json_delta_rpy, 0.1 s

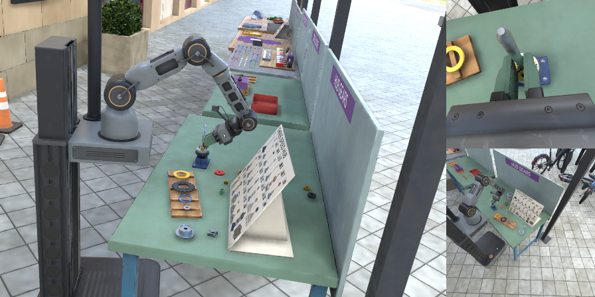R 398 53 955, -79 16 -59, 20 98 1, 12. Base. Camera 227 -1645 1617, 13 92 -37, 99 -10 11

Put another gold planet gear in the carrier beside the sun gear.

{"arm": {"position": {"x": -0.1, "y": 0.2, "z": -4.2}, "grip": 0.09}}
